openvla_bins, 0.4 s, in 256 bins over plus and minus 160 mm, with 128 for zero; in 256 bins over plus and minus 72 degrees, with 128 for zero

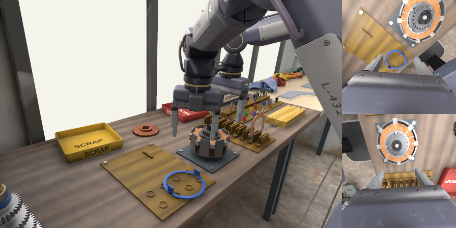R 173 -2 707, -4 93 37, -69 -29 66, 88. L 59 50 575, -4 93 37, 99 9 -13, 88. Base. Camera 377, 4 -93 -37

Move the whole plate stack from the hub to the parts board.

128 129 128 128 128 128 204 137 116 153 126 175 146 204 128 128 128
